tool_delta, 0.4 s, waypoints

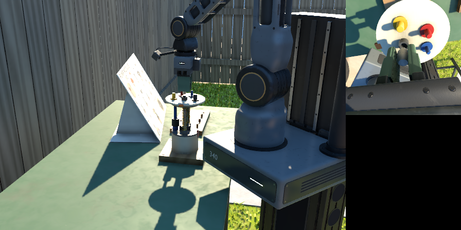R 38 310 1132, 0 100 1, 23 0 97, 17. Base. Camera 561, 0 34 94, 100 0 0

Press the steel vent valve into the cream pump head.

R499501510500500500483 B500500500
